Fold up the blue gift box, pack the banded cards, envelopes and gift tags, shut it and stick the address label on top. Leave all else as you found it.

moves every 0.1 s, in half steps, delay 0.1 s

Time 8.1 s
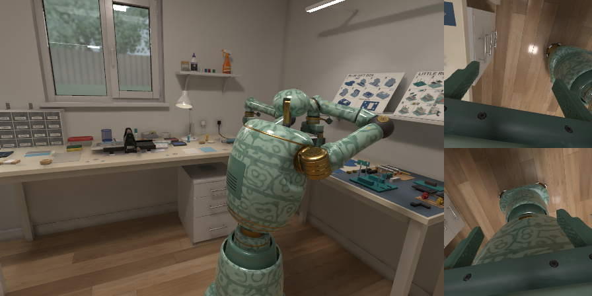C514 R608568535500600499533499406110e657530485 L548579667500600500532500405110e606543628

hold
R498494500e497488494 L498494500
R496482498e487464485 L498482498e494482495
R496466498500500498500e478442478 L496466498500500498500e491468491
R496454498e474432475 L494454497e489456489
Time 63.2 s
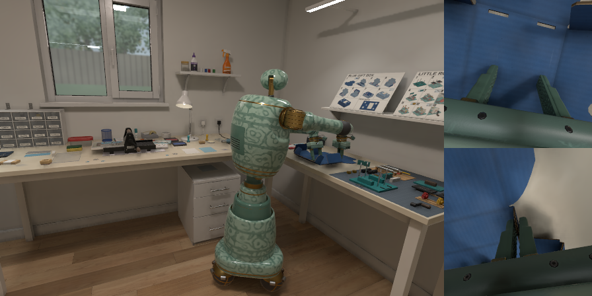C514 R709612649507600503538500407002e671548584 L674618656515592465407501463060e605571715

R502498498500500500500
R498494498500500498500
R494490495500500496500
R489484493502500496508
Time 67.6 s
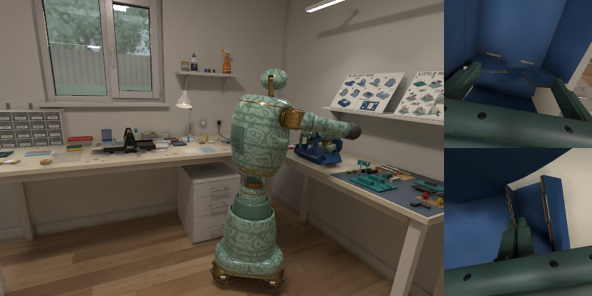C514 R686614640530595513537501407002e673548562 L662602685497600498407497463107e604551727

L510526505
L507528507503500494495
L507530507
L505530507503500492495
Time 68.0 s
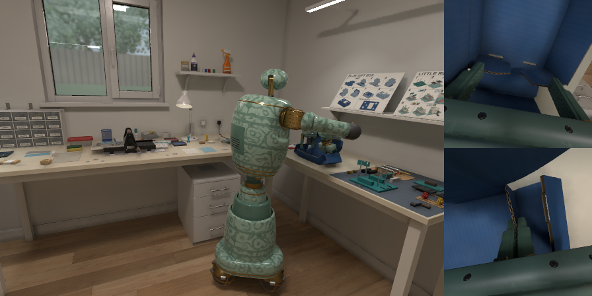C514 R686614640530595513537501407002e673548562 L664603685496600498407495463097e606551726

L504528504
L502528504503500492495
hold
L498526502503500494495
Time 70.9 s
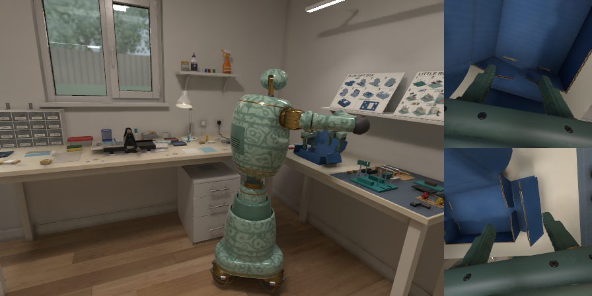C514 R686587628502596529538526411071e671538542 L667604687512599505408513463066e603554728

R529560471551492513505
R520582504540496502500
R507590535524500498500
R495576548510500499500
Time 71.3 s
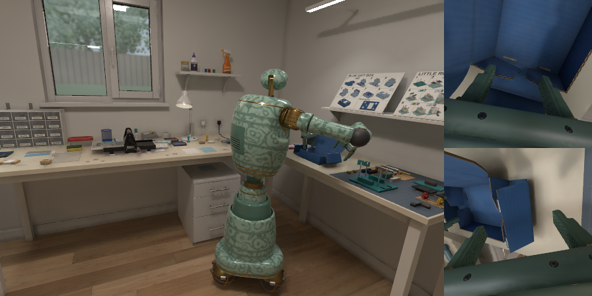C514 R692597622487581558537558427099e663551528 L667604687512599505408513464066e603554728

R492554541
R491530533500500498500
R491512529
R492496523508500501500
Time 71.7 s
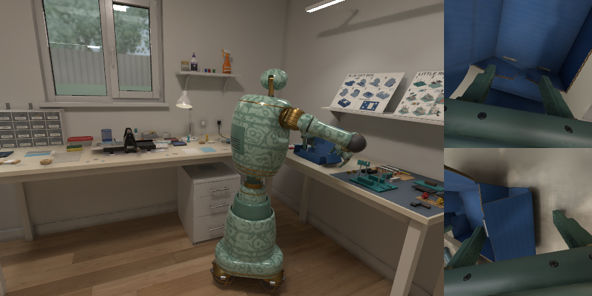C514 R691609631487578562537561430099e664558534 L667604687512599505408513464066e603554728

R492482521514498501497
R492466521514498499500
R489454527511498495490
R489460531507498493500
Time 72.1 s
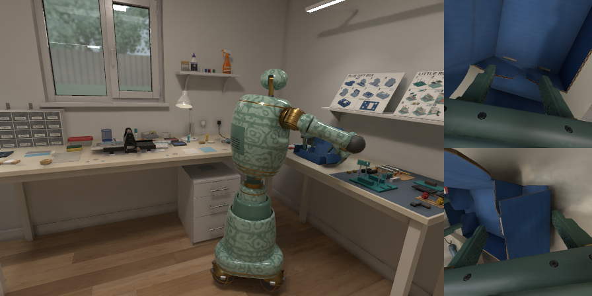C514 R689605635487573567538566435096e664559534 L667604687512599505408513464066e603554728

R489472531505500492488
R489486527509498495500
R492494523515496495490
R494500518520496498500
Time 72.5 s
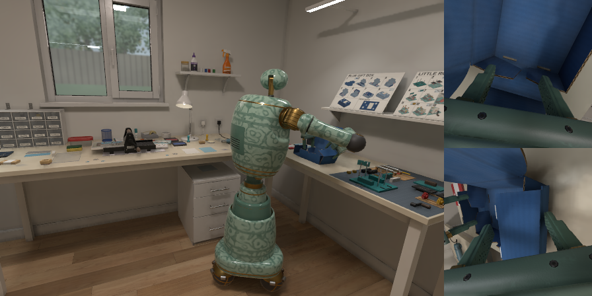C514 R686599641490570571542567439076e665558535 L667604687512599505408513464066e603554728

R497502512520496498489
R499512506501500490500
R502518504478508480493
R504518504466514475500
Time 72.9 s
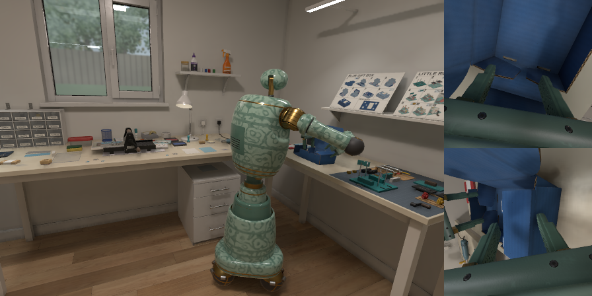C514 R685599643491564577546571446055e663561534 L667604687512599505408513464066e603554728

R503518506467516473495
R504518504467516471500
R504518504469518471496
R506516505469520471500
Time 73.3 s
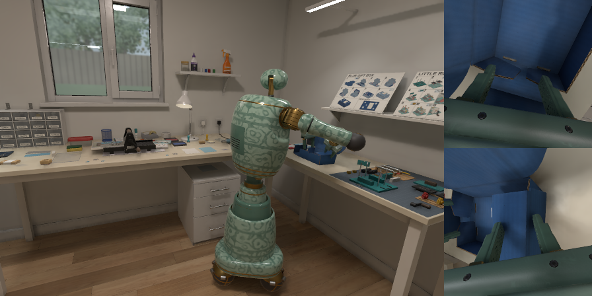C514 R685603644514580559551545427044e667557540 L667604687512599505408513464066e603554728

R506516505469520473495e520490562
R508518501471522471500e516492564
R506520501475522467490
R507526495484518462500
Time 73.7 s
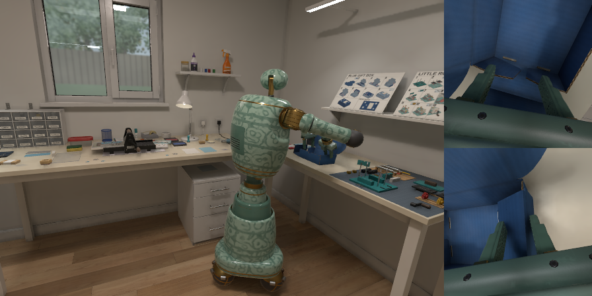C514 R686606644539585536545517412036e671555552 L667604687512599505408513464066e603554728

R507534493492512461500
R509542493494508475500 L502520502
R509546491493504493491
R511548487
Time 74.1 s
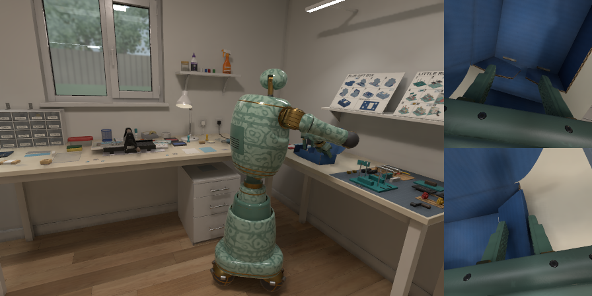C514 R686606643563572528538503407031e670559558 L667604687513599505408514463065e603554728

R514546481489500505490
hold
R514546483 L502520502502500500500
hold
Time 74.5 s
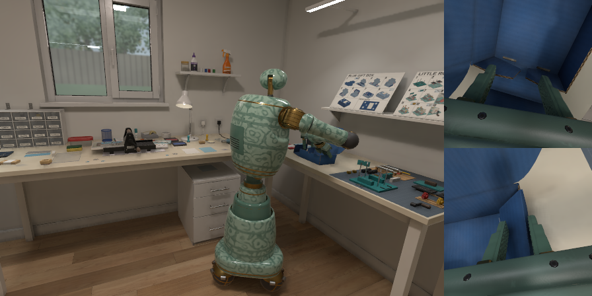C514 R686607643564571530538504408030e670560557 L667604687513599504408514463065e603554728

hold
hold
R514544483
hold
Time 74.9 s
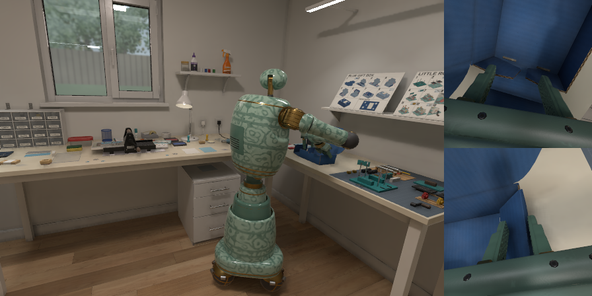C514 R686607643564571529538504408030e670560557 L667604687513599504408513463065e603554728

hold
hold
hold
hold
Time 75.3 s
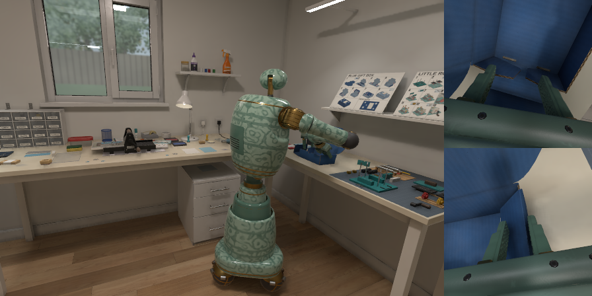C514 R686607643564571529539504408029e670560557 L667604687512599504408513463065e603554728

hold
hold
hold
hold
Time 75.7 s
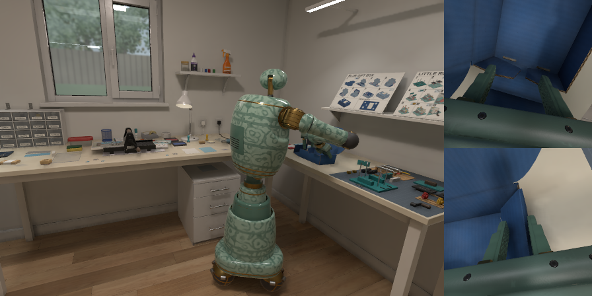C514 R686607643563571529539504408029e670560557 L667604687512599505408513463065e603554728

R514540483489504505490
hold
hold
R507522493500490520513
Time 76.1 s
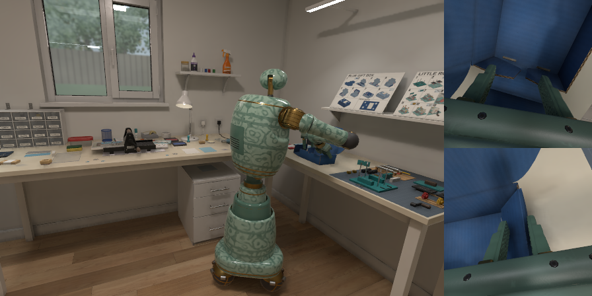C514 R686607643564572529538504408028e670560557 L667604687512599505408513463065e603554728

R502506502509478531500 L502520502502500500497
R500498504511478527500 L498520500500500504500
R499486508508486517500 L494520499495500508495
R499490506503492508500 L490522497493500513500
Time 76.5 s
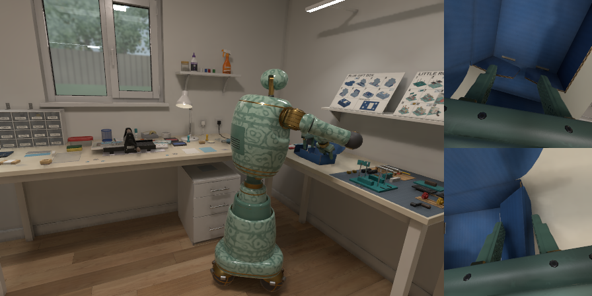C514 R686607643548578541547517413041e669557550 L667604686510599505408511463062e604553728

L490520497495500514500
L494520497497500510500
hold
L498520500498500502500
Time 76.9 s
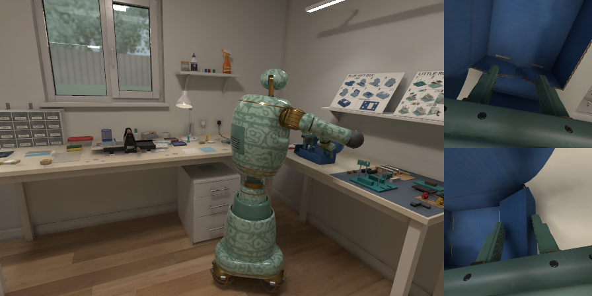C514 R686606644544579544549520415041e670556548 L666604686502600502407503463057e605552727

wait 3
R502502502
R502504502
hold
R502502502
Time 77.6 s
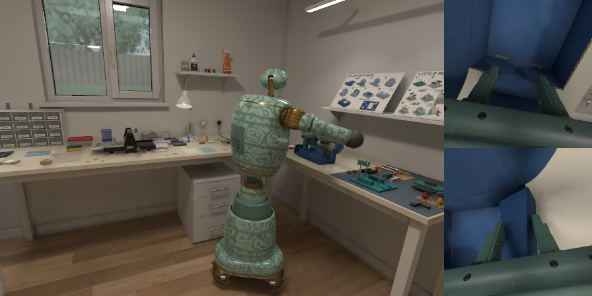C514 R686606644544579544549520415041e670556548 L666604686502600501407502463058e605552727

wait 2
L496522500498500504497
R502504502498502498493 L494522499497500506500
R504510500489510493500 L496520500497500506500
R502518502481516486492e509502551 L496520500
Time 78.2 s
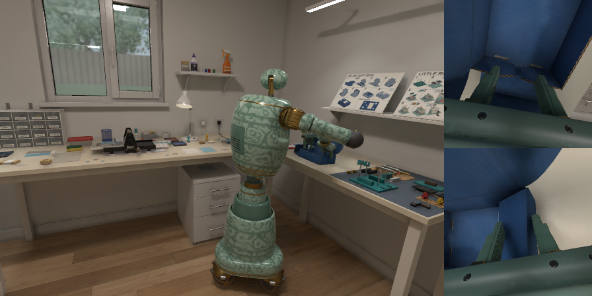C514 R686606644545578543548519415035e670556549 L666604686501600501407501463054e605552726

R504524498482518480500
R504532498486516479500
R504528498491510485500
R502518498
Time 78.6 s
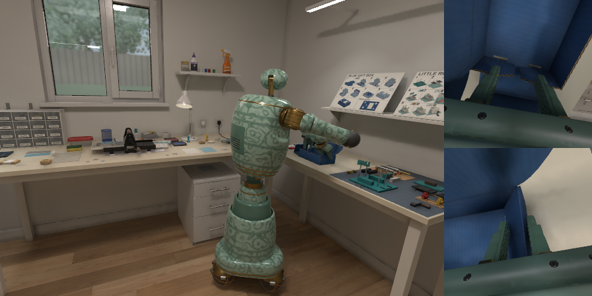C514 R687610643560575527539502408027e670558558 L666604686500600500407500463054e605552726

R505510492
R505506488500500500497
R505502492
R502500500500500500500 L502500500500500500500
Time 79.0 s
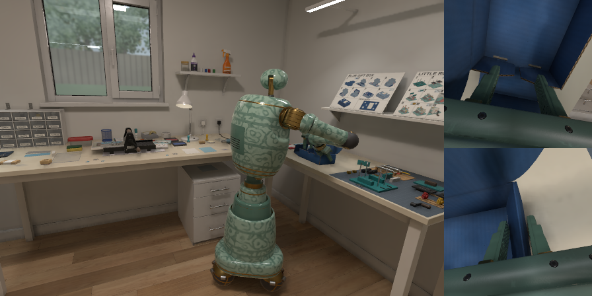C514 R687612642562574526537501407027e670560559 L666604686500600500407500463054e605552726

hold
hold
hold
R498500500
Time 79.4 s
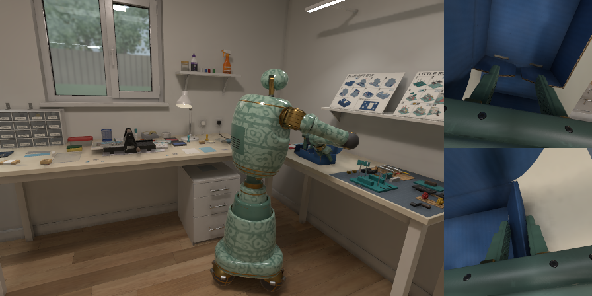C514 R688612642562574526537501407024e670560558 L666604686500600500407500463055e605552726

R498500500500500500503 L498502500
R498500502498500500500 L496510502
R497500506 L494520503500500502500
R500500502 L491522505
R503502494498500500472
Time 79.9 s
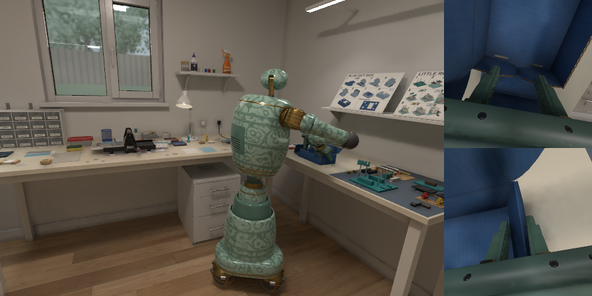C514 R688612642562574525537500407027e670560559 L666604686500600500407500463054e605552726

R505502492 L494522503
hold
hold
R498502504
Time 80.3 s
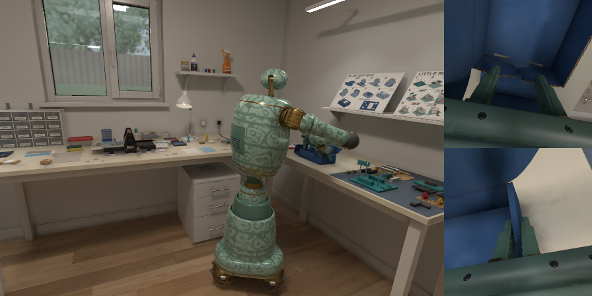C514 R688612641562574525537500407010e670560558 L666605686500600500407500463054e605552726

hold
hold
hold
hold
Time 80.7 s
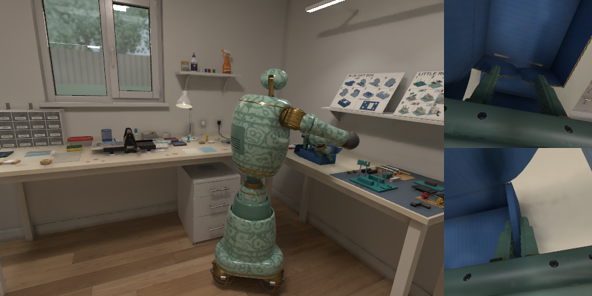C514 R688612641562574525537500407008e670560558 L666605686500600500407500463054e605552726

hold
hold
hold
hold
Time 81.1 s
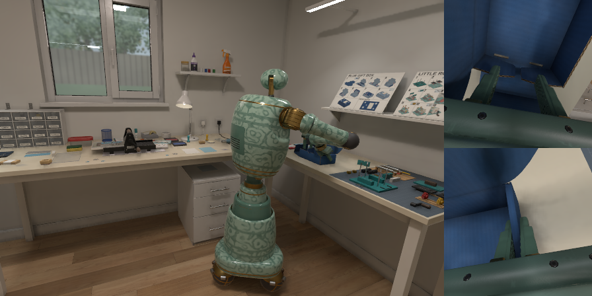C514 R688612640563574524537500407008e670560558 L666605686499600500407500463054e605552726

hold
R497500506500498500508
R497502506
R497512506
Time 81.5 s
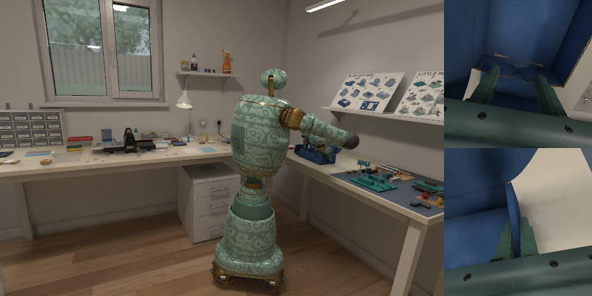C514 R688612641563574524537500407009e670560558 L666605686499600500407500463054e605552726

R497520506500498500508
R497528506
R497534506
R497534506497498506508
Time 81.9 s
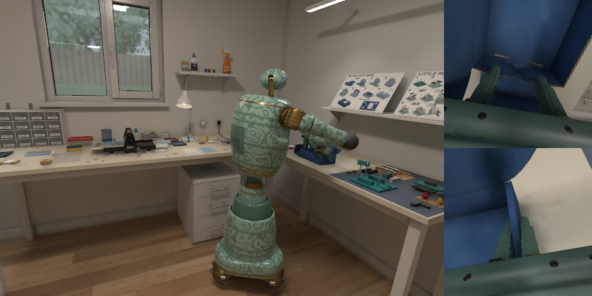C514 R689614641564573525537500407010e669561558 L666605686500600500407500463054e605552726

R497536506498498504500
R499532506
hold
hold
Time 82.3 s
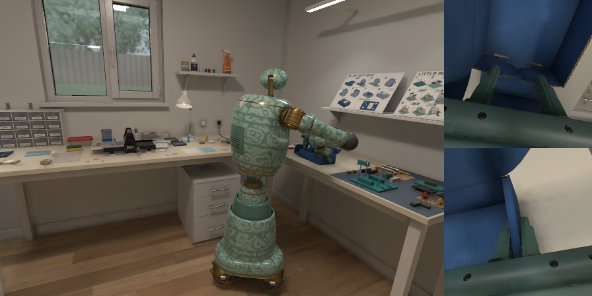C514 R688615641561575524536500407010e669562558 L666605686500600500407500463054e605552726

R499530506
R499534506
hold
hold
R504502502500500500500
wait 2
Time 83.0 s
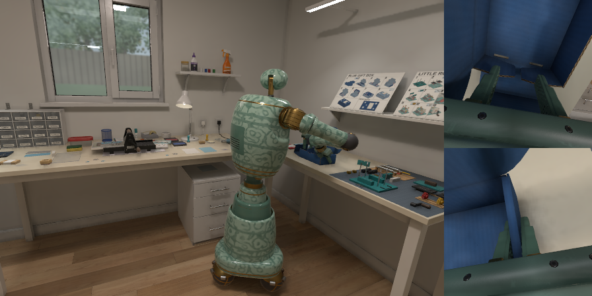C514 R688616640559577523536500407010e669562558 L665605686500600500407500463054e605552726

hold
R502500502500500500500
hold
hold
